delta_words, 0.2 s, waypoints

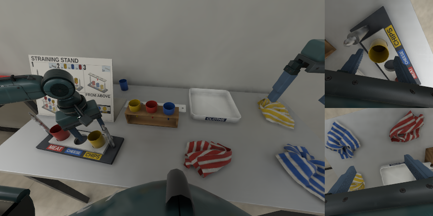R 333 182 232, 0 100 0, -100 0 10, 110. L -261 375 270, 0 100 1, -83 1 -56, 68. Base. Head 6 43. Camera 477, 0 68 73, 100 0 0

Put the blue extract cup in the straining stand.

R right 0 L left 1 up 40 cw 1 B500500500
